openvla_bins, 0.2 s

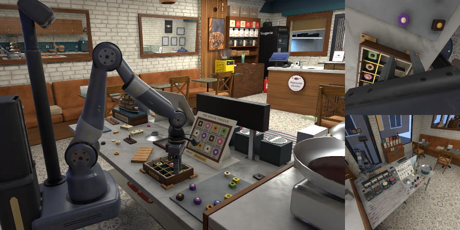R 22 225 1010, 3 96 27, -25 26 -93, 34. Base. Camera 561, -3 -96 -26

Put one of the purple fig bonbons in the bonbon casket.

145 136 96 128 119 125 79 128 128 128
